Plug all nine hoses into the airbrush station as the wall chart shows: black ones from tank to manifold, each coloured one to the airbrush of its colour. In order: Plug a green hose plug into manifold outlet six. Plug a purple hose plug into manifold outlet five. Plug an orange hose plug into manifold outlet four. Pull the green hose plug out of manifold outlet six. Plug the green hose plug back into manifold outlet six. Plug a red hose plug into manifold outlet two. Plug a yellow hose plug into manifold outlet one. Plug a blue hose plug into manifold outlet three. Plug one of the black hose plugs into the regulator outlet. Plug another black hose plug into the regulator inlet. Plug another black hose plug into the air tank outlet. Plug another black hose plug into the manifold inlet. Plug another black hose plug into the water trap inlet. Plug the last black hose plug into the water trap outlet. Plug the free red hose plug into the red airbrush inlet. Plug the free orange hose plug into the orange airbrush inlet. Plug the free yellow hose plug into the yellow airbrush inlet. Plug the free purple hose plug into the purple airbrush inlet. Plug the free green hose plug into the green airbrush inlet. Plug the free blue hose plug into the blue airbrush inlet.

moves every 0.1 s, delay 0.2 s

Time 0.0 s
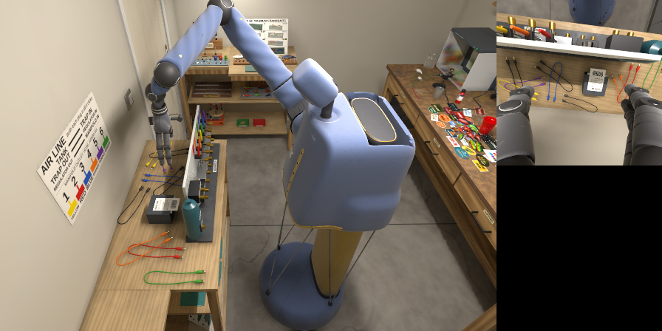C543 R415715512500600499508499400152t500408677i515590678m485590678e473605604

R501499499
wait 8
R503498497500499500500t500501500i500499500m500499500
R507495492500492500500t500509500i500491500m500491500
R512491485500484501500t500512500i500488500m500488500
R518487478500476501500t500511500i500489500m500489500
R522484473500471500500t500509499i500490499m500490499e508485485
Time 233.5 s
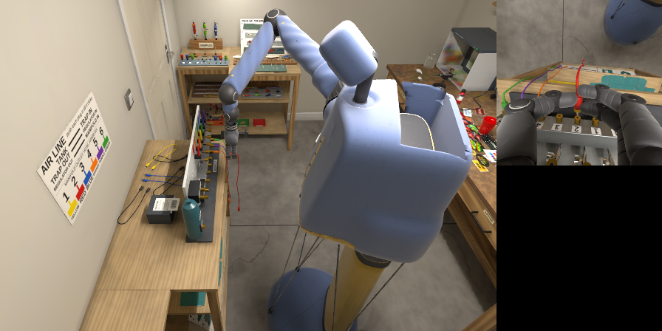C543 R478769560496600505505505400001t500485660i515506661m485512661e533628633

R490528500e502546507
R487520500e499532503
R486513499
R486507498t500518488i500485490m500485491
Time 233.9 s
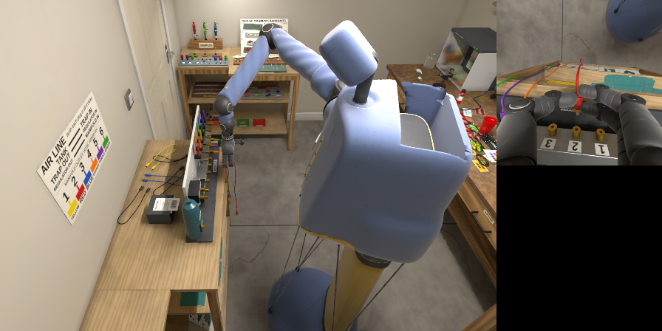C543 R473783560496600505505505400001t500485660i515506661m485512661e529644633

R490502498t500515491i500487492m500487493
hold
hold
hold
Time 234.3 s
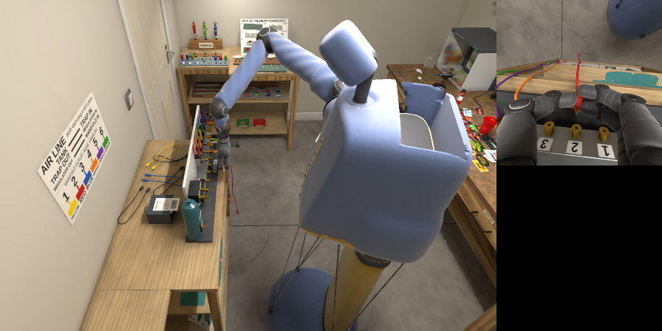C543 R468786560496600505505505400001t500485660i515506661m485512661e525648632

hold
hold
hold
R500498499
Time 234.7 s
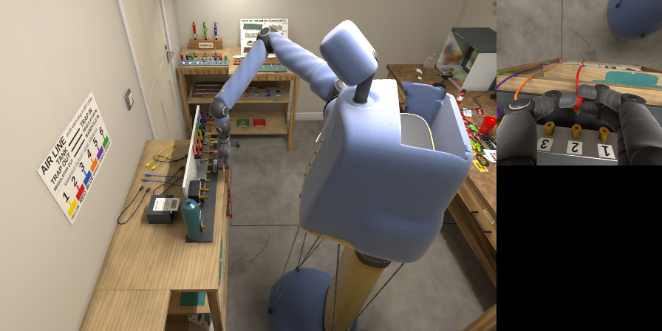C543 R468786560495600505505505400001t500485660i515506661m485512661e526648632

R500498499
hold
hold
hold
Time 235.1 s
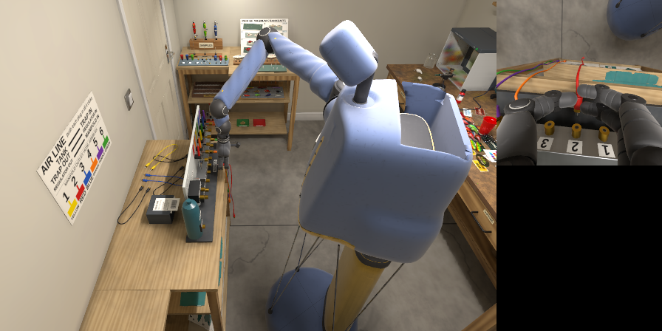C543 R467786560495600505505505400001t500485660i515506661m485512661e525648632

hold
hold
hold
hold
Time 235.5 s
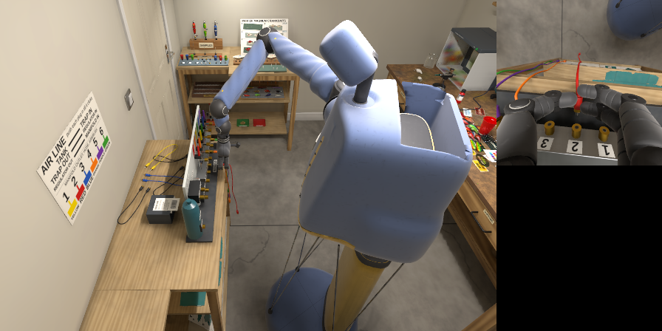C543 R467786560495600505505505400001t500485660i515506661m485512661e525648632

hold
R492500498500501500500
R485501497500502500500
R484500497
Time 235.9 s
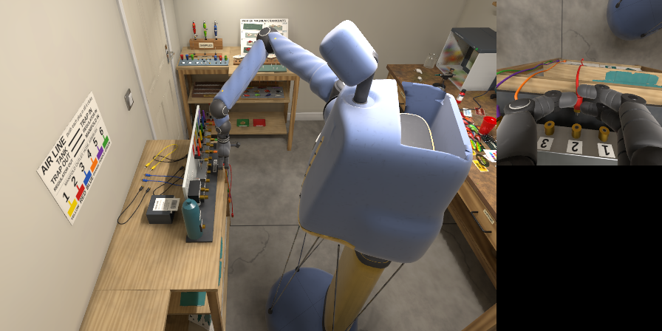C543 R467786560495600505505505400001t500485660i515506661m485512661e525648632

R487499498
R490498499
R494498499500500501500
R496499499497500501500
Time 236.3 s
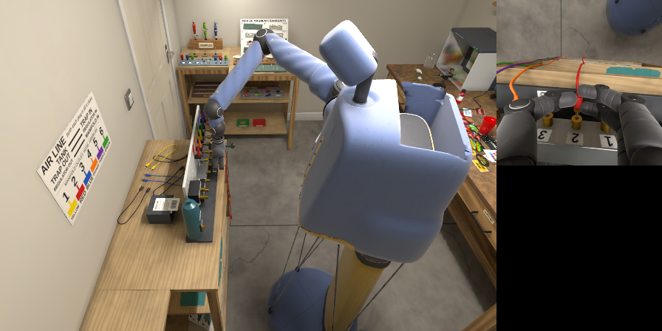C543 R461786559496600505503505400001t500485660i515506661m485512661e522648629

R497499499494500500500e512502507
R498498500493500500500
R498498500494500501500t500517489i500485490m500486492
R499499499496500501500t500518488i500484490m500484491
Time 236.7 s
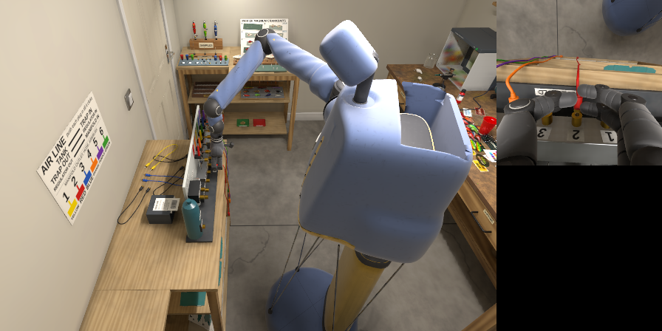C543 R459786559496600500503500400001t500485660i515506662m485512661e523649630

R499498499498500500500t500520486i500483488m500483490
hold
hold
hold
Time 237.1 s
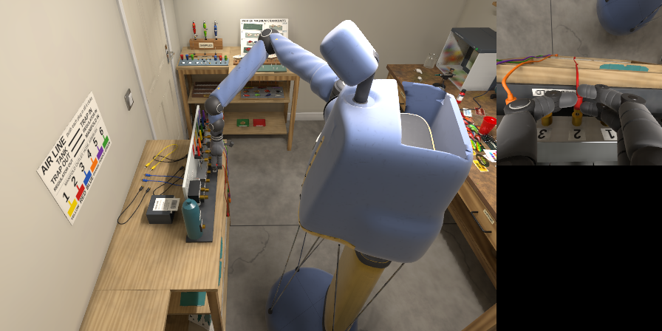C543 R459786559495600495503495400001t500485660i515506662m485512661e527650633

hold
hold
hold
hold
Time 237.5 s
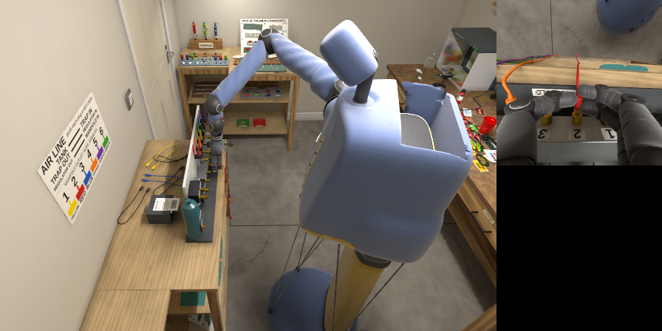C543 R459786559495600495503495400001t500485660i515506662m485512661e527650633

hold
R496498499500500498500
R494497499501500496500
R492497498503500498500
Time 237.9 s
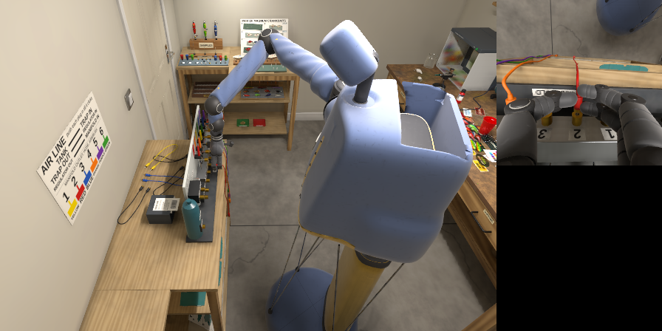C543 R459786559496600495503495400001t500485660i515506662m485512661e527650633

R492498498506500501500
R493499498507500502500
R495499498507500502500
R497499498501500502500
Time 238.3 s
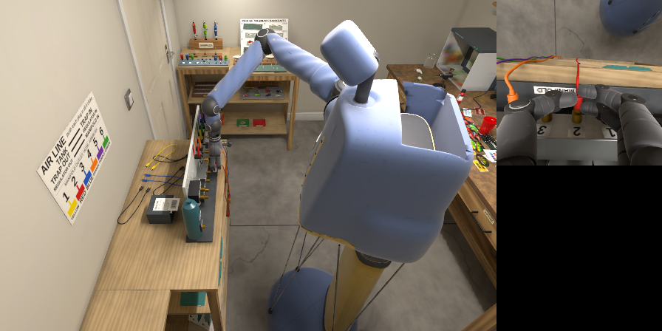C543 R457786559497600500503500400001t500485660i515506662m485512661e523649630

R497499499496500501500
R497499500496500501500
R496499499499500501500
hold
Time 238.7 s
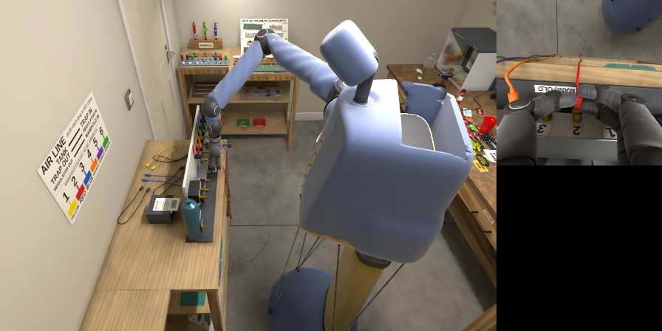C543 R457786559496600500503500400001t500485660i515506661m485512661e522649630

R496498498
hold
hold
hold
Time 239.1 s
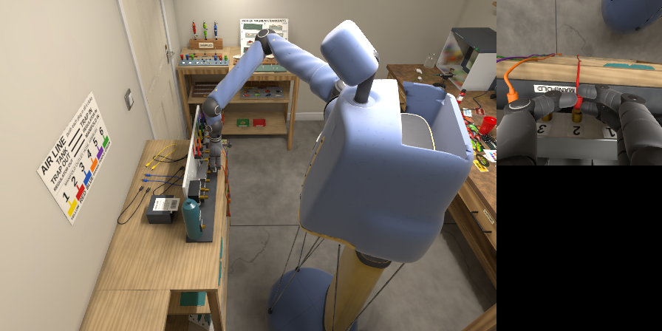C543 R457786559495600500503500400001t500485660i515506661m485512661e523649630

hold
hold
hold
hold
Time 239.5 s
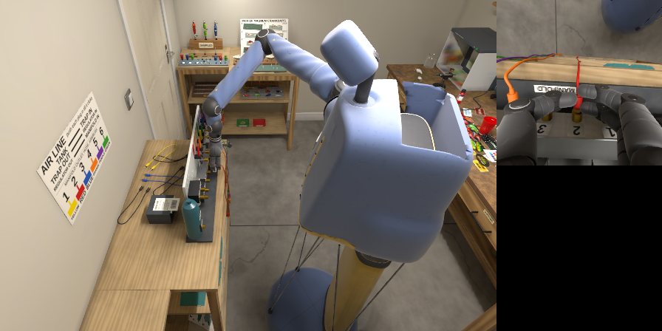C543 R457786559495600500503500400001t500485660i515506661m485512661e523649630

hold
hold
hold
hold
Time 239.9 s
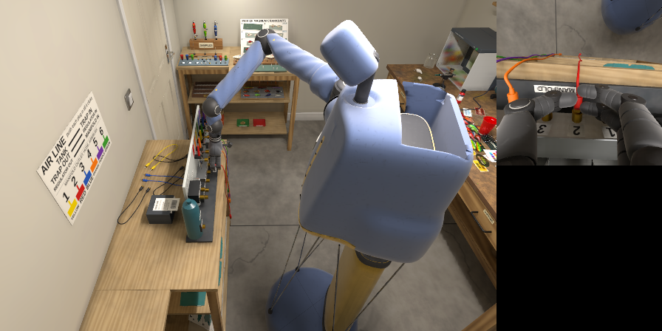C543 R457786559495600500503500400001t500485660i515506661m485512661e523649630

hold
hold
hold
hold
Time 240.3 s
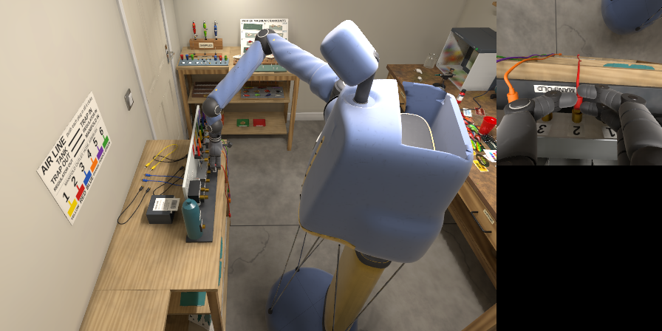C543 R457786559495600500503500400001t500485660i515506661m485512661e523649630

hold
hold
hold
hold
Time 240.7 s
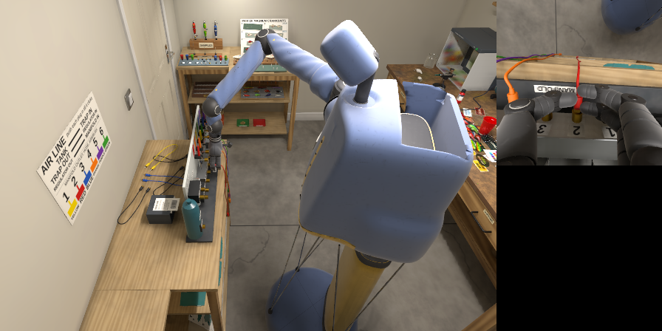C543 R457786559495600500503500400001t500485660i515506661m485512661e523649630

hold
hold
hold
hold
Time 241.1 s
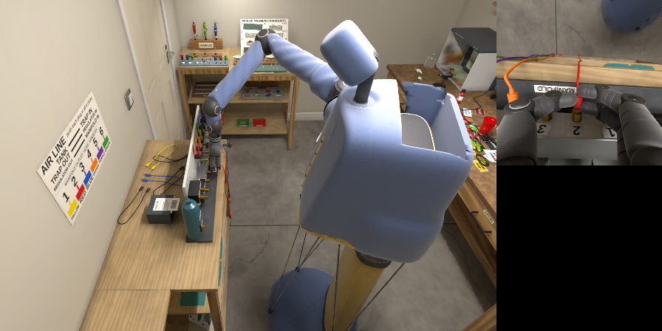C543 R457786559495600500503500400001t500485660i515506661m485512661e523649630

hold
hold
hold
hold
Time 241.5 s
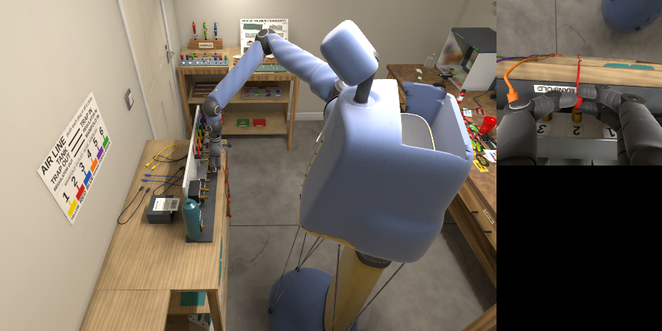C543 R457786559495600500503500400001t500485660i515506661m485512661e523649630

hold
hold
hold
hold
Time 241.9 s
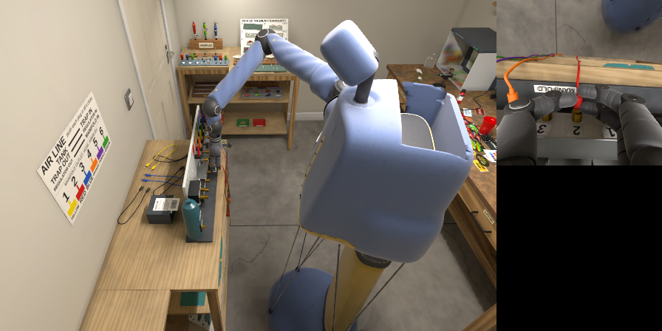C543 R457786559495600500503500400001t500485660i515506661m485512661e523649630

hold
hold
hold
hold
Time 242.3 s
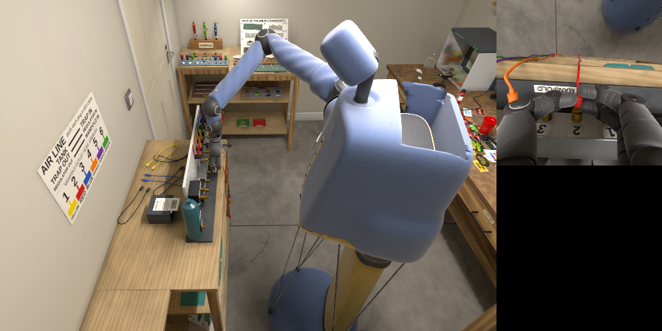C543 R457786559495600500503500400001t500485660i515506661m485512661e523649630

hold
hold
hold
hold
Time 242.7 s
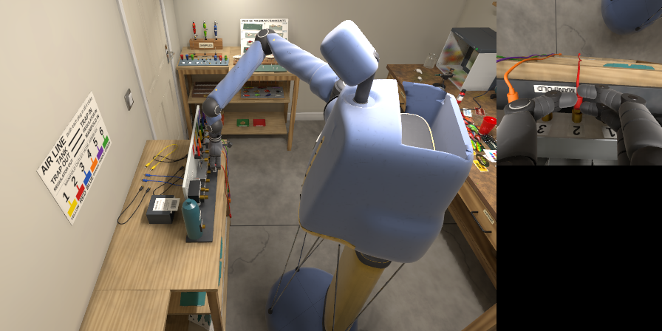C543 R457786559495600500503500400001t500485660i515506661m485512661e523649630

hold
hold
R498499499t500519487i500484489m500484490
R500499498t500511492i500493493m500492494
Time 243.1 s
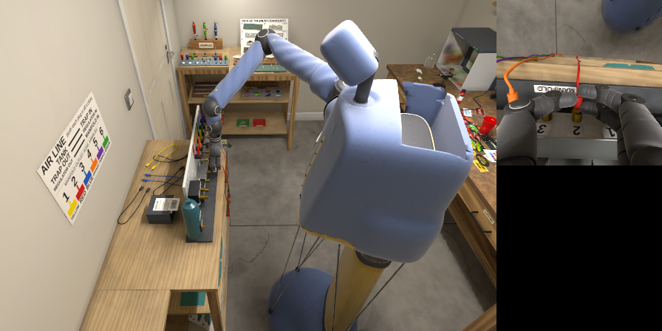C543 R457786559495600500503500400001t500485660i515506661m485512661e523649630

R501498498t500498498i500508497m500503497
Rt500492499i500512499m500510499
Rt500491500i500515499m500511500
Rt500491500i500512501
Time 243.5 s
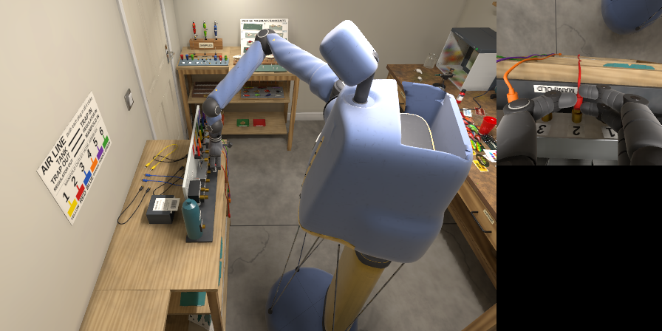C543 R457786559495600500503500400003t500485659i515508660m485513660e523649631

Rt500497500i500506500m500503500
R502497499
R506489499m500499500
R511477500e510487504
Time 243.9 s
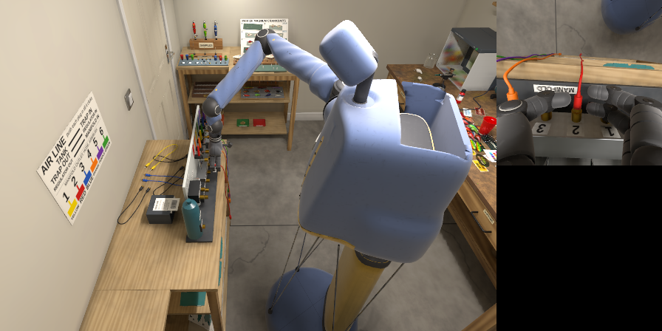C543 R457786559495600500503500400024t500476658i515522660m485523660e523649631

R514461502e519477508
R515447504500499499500e525472510
R513437507e527469509
R510433508500499498500e526467507
